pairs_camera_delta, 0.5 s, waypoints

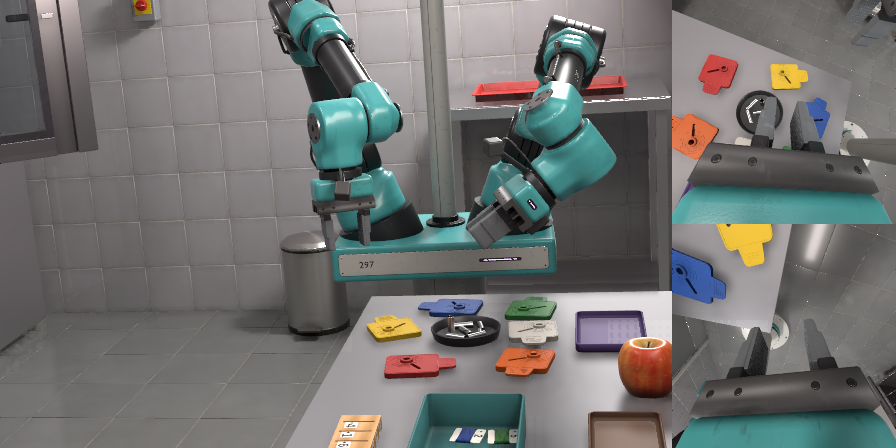R 18 26 1835, 10 98 16, -97 13 -18, 46. L 219 13 1698, -78 61 14, -1 -23 97, 21. Camera 572, -8 -97 -23

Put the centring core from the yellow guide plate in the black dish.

done
